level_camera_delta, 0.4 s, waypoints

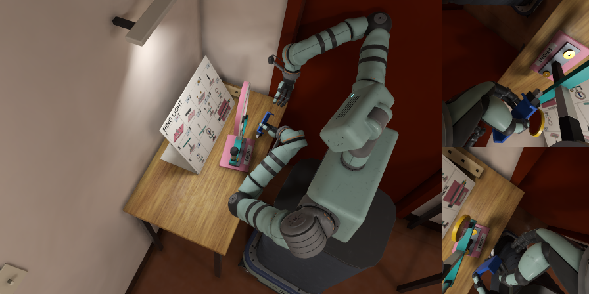R 230 1072 805, -44 61 -65, 51 77 38, 48, tips 12 9 104, 20 69 106, 6 70 105. L 177 1137 740, -74 20 64, -52 -77 -36, 27, tips 13 -18 104, 20 -58 105, 6 -58 105. Base. Camera 1364, 1 87 49, 100 -1 0

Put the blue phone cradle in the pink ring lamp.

R520480502508484503501t500500500i500500500m500500500 L493482497524486493486t501484496i500510497m500507497 B500500500
